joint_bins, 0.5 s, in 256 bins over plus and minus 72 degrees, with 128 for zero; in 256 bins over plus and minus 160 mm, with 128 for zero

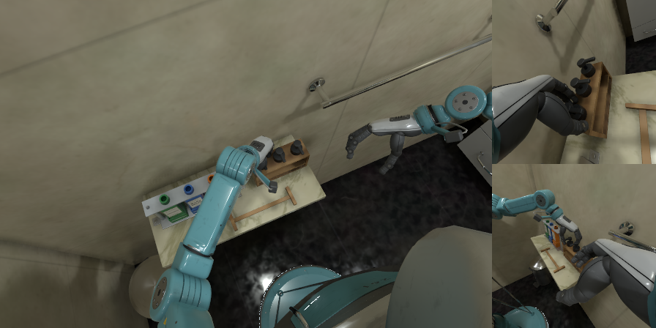R joints 50 83 -72 116 126 -36 -16, 344 -235 191, -34 55 -77, 85 52 0, 66, tips 15 6 124, 21 87 125, 4 88 125. L joints 44 10 -53 85 35 -66 4, 496 -27 98, 0 0 -100, -66 75 0, 43, tips 15 -18 124, 21 -76 125, 4 -76 125. Torso joints 375. Base. Camera 192 111 859, 39 -11 -92, -44 -90 -7

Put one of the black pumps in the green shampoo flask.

128 128 128 128 128 128 128 177 128 128 128 128 128 128 128 128 128 128 128 128 128 128 128 128 79 128 122 129 128 134 128 128 134 128 128 128 128 128
